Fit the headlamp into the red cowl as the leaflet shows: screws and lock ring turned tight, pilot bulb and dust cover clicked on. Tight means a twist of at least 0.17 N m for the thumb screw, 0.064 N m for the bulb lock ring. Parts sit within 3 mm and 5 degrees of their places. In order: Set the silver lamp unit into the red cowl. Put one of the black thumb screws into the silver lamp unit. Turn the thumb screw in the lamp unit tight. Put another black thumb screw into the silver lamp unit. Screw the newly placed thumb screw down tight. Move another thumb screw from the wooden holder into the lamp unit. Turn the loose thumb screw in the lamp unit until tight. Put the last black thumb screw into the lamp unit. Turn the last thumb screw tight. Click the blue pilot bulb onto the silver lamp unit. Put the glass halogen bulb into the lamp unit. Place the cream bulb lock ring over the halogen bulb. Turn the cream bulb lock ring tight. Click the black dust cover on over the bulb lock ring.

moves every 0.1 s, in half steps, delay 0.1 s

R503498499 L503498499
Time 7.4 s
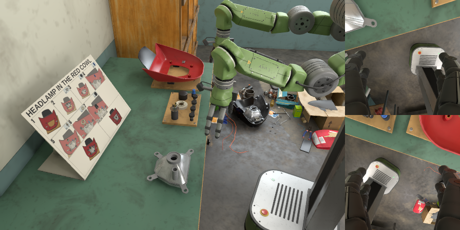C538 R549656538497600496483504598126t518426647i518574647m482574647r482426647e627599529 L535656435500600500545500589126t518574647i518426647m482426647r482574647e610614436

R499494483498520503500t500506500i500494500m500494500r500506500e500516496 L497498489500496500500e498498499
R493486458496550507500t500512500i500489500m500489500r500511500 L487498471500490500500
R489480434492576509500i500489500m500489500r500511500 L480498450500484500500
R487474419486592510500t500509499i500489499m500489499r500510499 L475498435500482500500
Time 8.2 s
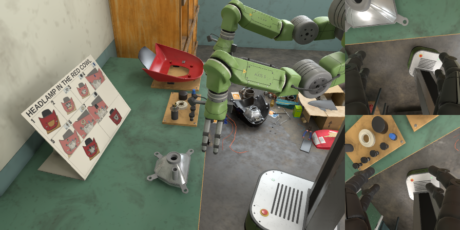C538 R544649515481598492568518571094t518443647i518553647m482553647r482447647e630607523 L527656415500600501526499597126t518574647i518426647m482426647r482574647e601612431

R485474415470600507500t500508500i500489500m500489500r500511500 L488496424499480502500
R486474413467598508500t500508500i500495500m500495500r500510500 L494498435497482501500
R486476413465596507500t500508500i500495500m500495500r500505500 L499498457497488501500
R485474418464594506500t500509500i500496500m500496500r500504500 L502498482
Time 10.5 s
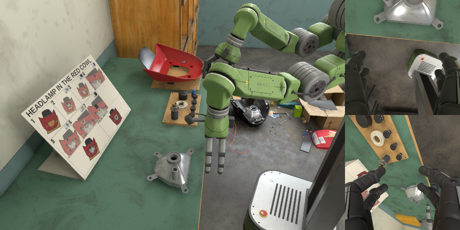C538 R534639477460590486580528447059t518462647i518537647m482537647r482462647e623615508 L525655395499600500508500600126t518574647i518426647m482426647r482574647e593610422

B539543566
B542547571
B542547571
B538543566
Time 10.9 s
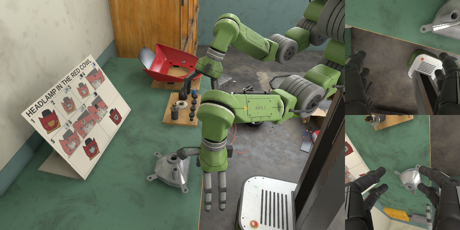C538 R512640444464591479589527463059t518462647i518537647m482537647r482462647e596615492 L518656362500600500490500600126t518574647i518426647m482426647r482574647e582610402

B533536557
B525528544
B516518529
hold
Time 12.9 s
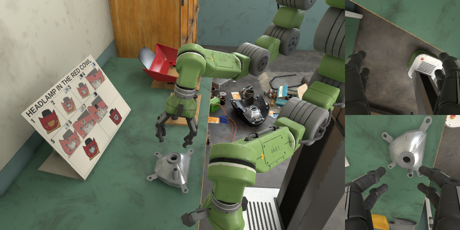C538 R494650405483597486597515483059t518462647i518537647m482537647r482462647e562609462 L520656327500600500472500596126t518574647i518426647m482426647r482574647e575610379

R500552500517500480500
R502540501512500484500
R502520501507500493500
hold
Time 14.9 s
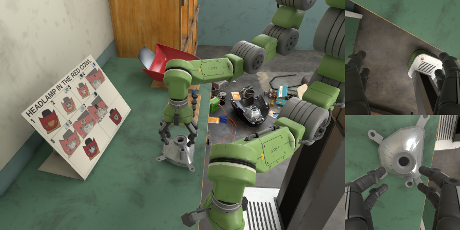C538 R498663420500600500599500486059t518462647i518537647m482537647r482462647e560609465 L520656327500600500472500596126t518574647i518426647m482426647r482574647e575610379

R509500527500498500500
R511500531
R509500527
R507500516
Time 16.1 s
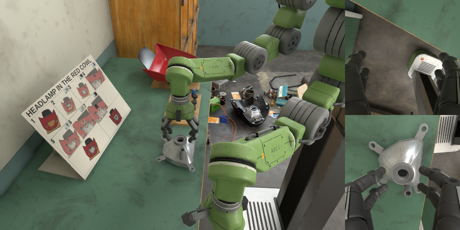C538 R500665426500600500599500487059t518462647i518537647m482537647r482462647e563611469 L520655327500600500472500596126t518574647i518426647m482426647r482574647e575610379

R502522504
R501514503499498502500
R502504501
hold
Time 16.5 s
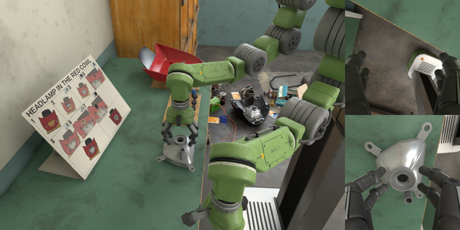C538 R500669426500600500599500487059t518462647i518537647m482537647r482462647e564614470 L520656327500600500472500596126t518574647i518426647m482426647r482574647e575610379

Rt500503500i500497500m500497500r500503500
Rt500508500i500491500m500491500r500509500
Rt500512500i500488500m500488500r500512500
Rt500512500i500488500m500488500r500512500
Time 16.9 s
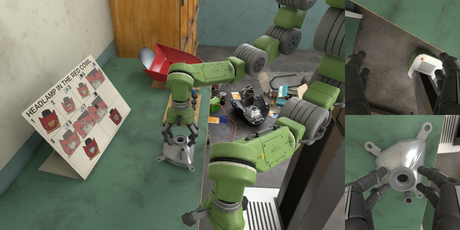C538 R500669426499600500599501487050t518467647i518533647m482533647r482467647e564614470 L520656327500600500472500596126t518574647i518426647m482426647r482574647e575610379

Rt500512500i500487500m500487500r500513500
Rt500504499i500493499m500493499r500507499
Rt500504498i500491497m500492497r500510497
Rt500504498i500489496m500490496r500511496
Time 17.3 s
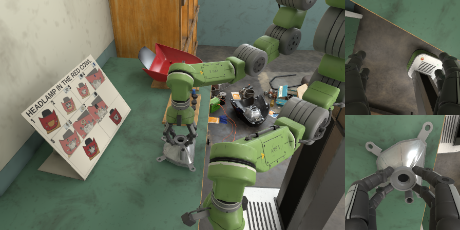C538 R500669426499600500599501487032t518477647i518525648m482524647r482475647e564614470 L520656327500600500472500596126t518574647i518426647m482426647r482574647e575610379

Rt500506498i500489496m500490496r500512496
Rt500507498i500488496m500489496r500512496
Ri500487496m500488496r500513496
R501498503t500508497i500486495m500487495r500515495
R502482504t500509497i500485495m500485495r500516495
R503460502i500483494m500484495r500517495
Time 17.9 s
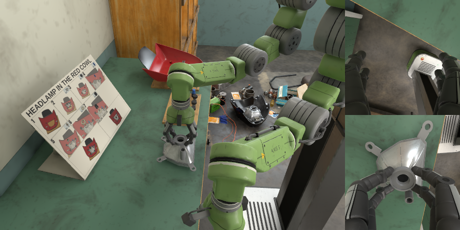C538 R500669426499600500599501488029t519478646i518523646m482523646r482476646e564614470 L520656327500600500472500596126t518574647i518426647m482426647r482574647e575610379

R502430501t499510496i500483494m500483494r500518494
R502406501t499511496i500482494m500482494r500519494
R502392501t499512495i500480493m500481493r500520493
R502388501t499513495i500479492m500480492r500521492
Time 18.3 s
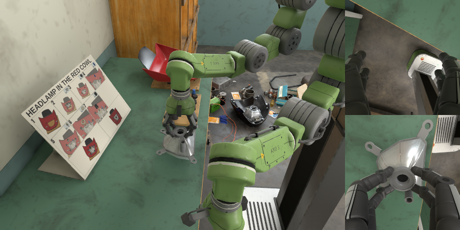C538 R500657426499600500599501488029t519478646i518523646m482522646r482477646e563609470 L520656327500600500472500596126t518574647i518426647m482426647r482574647e575610379

R503394502t499514495i500478492m500479492r500523492
R502402501t499515494i500477491m500477491r500524491
R502420501t499516494i500475490m500476490r500525490
R503436502t499517493i500474489m500475489r500526489
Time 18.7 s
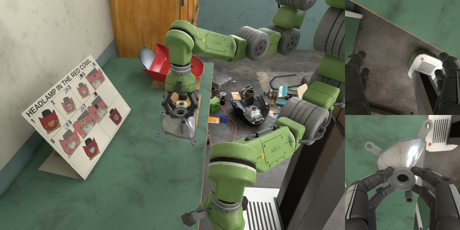C538 R500636426499600500599501487028t519478646i518522646m482522646r482477646e562596468 L520656327500600500472500596126t518574647i518426647m482426647r482574647e575610379

R503462502i500473489m500474489r500527489
Rt499518493i500472488m500473488r500528489
R503496502t499519492i500471487m500471487r500529488
Rt499520491i500470486m500470486r500530487
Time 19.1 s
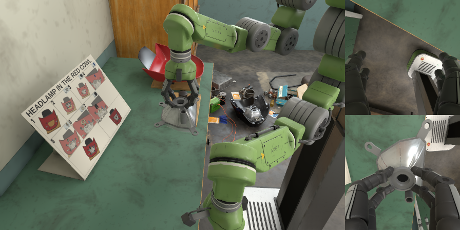C538 R500628426499600500599501488028t519478646i518522646m482522646r482477646e561590468 L520656327500600500472500596126t518574647i518426647m482426647r482574647e575610379

Rt499521491i500469485m500469485r500531486 B500499500
Rt499522490i500468484m500468484 B497491496
Ri500467484m500467484r500533485 B493477490
Rt499523489i500466483m500466483r500534484 B488462483
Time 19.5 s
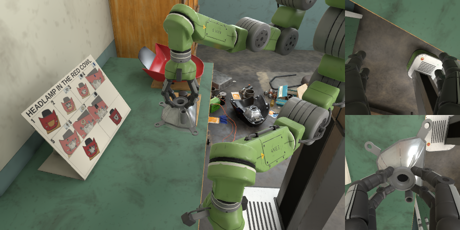C538 R500628427500600500599500487028t519478646i518522646m482521646r482478645e562590469 L519656328500600500472500596126t518574647i518426647m482426647r482574647e575610380

Rt499524489i500465482m500465482r500535483 B484452478
B483449476
B484453478
B489465484
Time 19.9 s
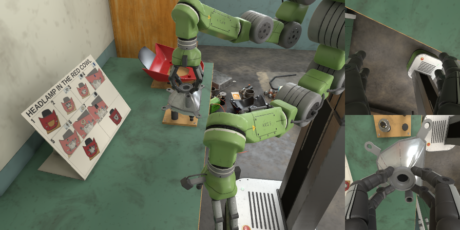C538 R507628453499600500598500481027t519479646i518522646m482521646r482478645e571590490 L521655352500600500478500597126t518574647i518426647m482426647r482574647e579610400

B494481491
hold
hold
hold
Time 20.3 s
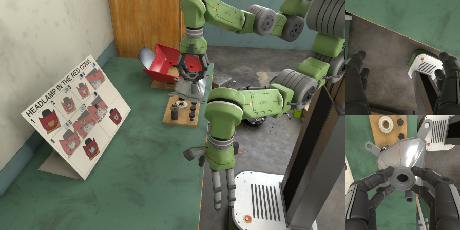C538 R512627467499600499598501478027t519479646i518522646m482521646r482478645e575590501 L522655366500600499481501598126t518574647i518426647m482426647r482574647e581610411

hold
hold
hold
Ri501464482m501465481r501535483
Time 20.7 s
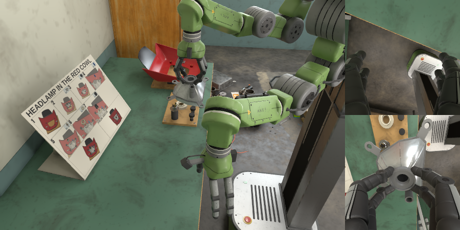C538 R510628464500600500598500479027t519479646i518522646m482521646r482478645e576590500 L521656363500600500481500598126t518574647i518426647m482426647r482574647e581610410

hold
hold
hold
R500496531500522500500e502500515
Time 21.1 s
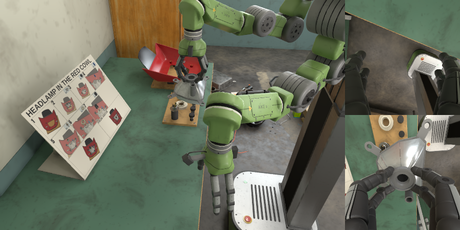C538 R511628465499600500598501478027t519479646i518522646m482521646r482478645e575590500 L521656364500600500481500598126t518574647i518426647m482426647r482574647e581610410

R497496569500548500500e504500531
R493496606500574500500e506506544
R491498624500590500500e503510549
R487498631501598498500e502508553
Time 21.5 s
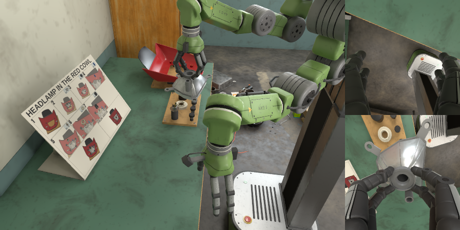C538 R510628476500600500587500450027t519479646i518522646m482521646r482478645e577590506 L521656364500600500481500598126t518574647i518426647m482426647r482574647e581610411

R485496630503600499500
R484496631503602499500i501464482m501465481r501535483
R487498634503602499500i501464482m501465481r501535483
R488496636503602499500i501464482m501465481r501535483
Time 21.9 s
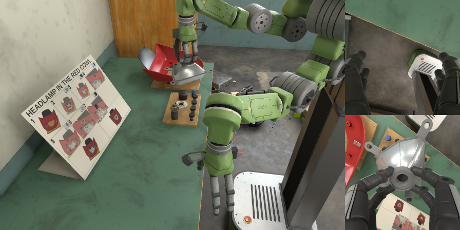C538 R507628503500600500533500406027t519479646i518522646m482521646r482478645e577592517 L521656364500600500481500598126t518574647i518426647m482426647r482574647e581610410

R489498635503600499500i501464482m501465481r501535483
R487498634504600500500i501464482m501465481r501535483
R486498633504600500500i501464482m501465481r501535483
R487496631504600500500i501464482m501465481r501535483
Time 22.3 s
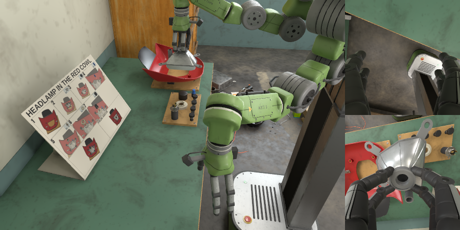C538 R504628531502600501462502408027t519479646i518522646m482521646r482478645e575592527 L522655364500600500481500598126t518574647i518426647m482426647r482574647e581610410

R489498632506600501500i501464482m501465481r502535483e473488551
R489502632506600501500i502464482m502464481r502535484e476482553 Le498500499
R488514625505600503500i502464482m502464481r502535484e475494555
R490550602505600503500i502464482m502464481r502535484
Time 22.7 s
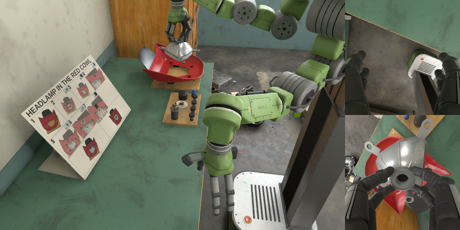C538 R501628558503600503410504456027t519479646i518522646m482521646r482478645e570589538 L521655364500600500481500598126t518574647i518426647m482426647r482574647e581610410

R492588573505594503500i502464482m502465481r502535484
R496604540505562503500i502464482m502465481r502535483e498572515
R499598516503526502500i502464482m502465481r502535483
R502576501i502464482m502465481r502535484
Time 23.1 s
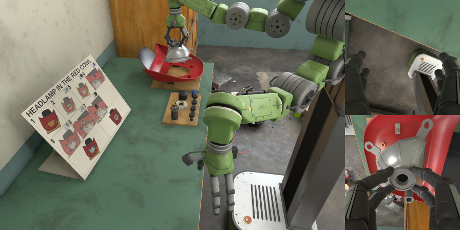C538 R499643575504600503402504517027t519479646i518522646m482521646r482478645e567600546 L521655364500600500481500598126t518574647i518426647m482426647r482574647e581611410

R502556497i502464482m502465481r502535484
R503530495i502464482m502465481r502535484
Ri502464482m502465481r502535484
Ri502464482m502465481r502535484
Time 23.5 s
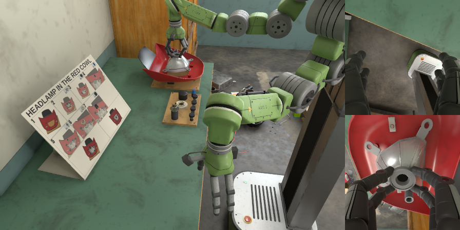C538 R499656575504600504402503520027t519479646i518522646m482521646r482478645e568607546 L522655364500600500481500598126t518574647i518426647m482426647r482574647e581611410

Ri502464482m502465481r502535484
Ri502464482m502465481r502535484
Ri502464482m502465481r502535484
Ri502464482m502465481r502535484
Ri502464482m502465481r502535484
Ri502464482m502465481r502535484
Ri502464482m502465481r502535484
Ri502464482m502465481r502535484
Ri502464482m502464481r502535484
R503502502i502464482m502464481r502535484
R504512505502500501500i502464481m502464480r502535483
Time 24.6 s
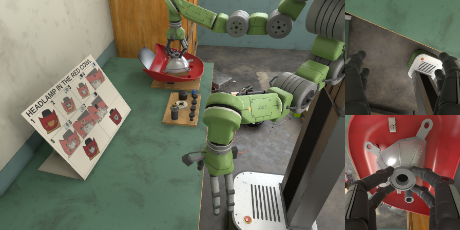C538 R499656575504600504402503519027t519479646i518522646m482521646r482478645e568607546 L521655364500600500481500598126t518574647i518426647m482426647r482574647e581611410

R505520508i502464481m502465480r502535483
R504524505i502464482m502465481r503535484
R503524502i502464482m502465481r503535484
R504520500i503464482m503465481r503535484
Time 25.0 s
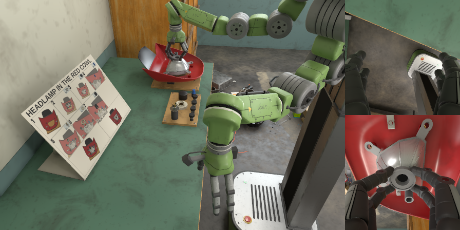C538 R499661576504600504402503519027t519479646i518522646m482521646r482478645e569610546 L521655364500600500481500598126t518574647i518426647m482426647r482574647e581611410

R503512499i503464482m503465481r503535484
Ri503464481m503465480r503535483
R502500501i503465482m503465481r503535484
Ri503465482m503465481r503535484
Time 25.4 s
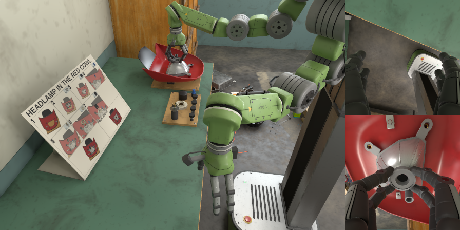C538 R500664576504600504402503519027t519479646i518522646m482521646r482478645e569612546 L522655364500600500481500598126t518574647i518426647m482426647r482574647e581611410

Rt498524489i503465482m503465481r503535484
R502500501t499513495i502481493m502481492r502519494
Rt501500500i500499500m500499500r500501500
Rt500499500i500501500m500501500r500499500
R503498499t500498500i500501500m500501500r500498500
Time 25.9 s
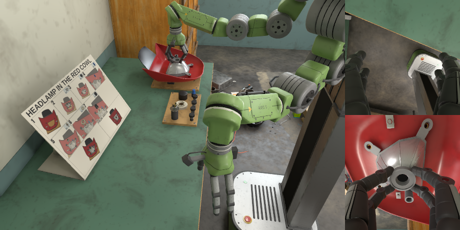C538 R499664576504600504402503519029t520478646i518523646m482522646r482477646e569611546 L521655364500600500481500598126t518574647i518426647m482426647r482574647e581611410

Rt499498500i500502500m500502500r500499500
R503498499500502500500t500498500i500502500m500502500r500498500
Rt499492500i500509500m500509500r500492500
Rt499490500i500510500m500511499r500490500
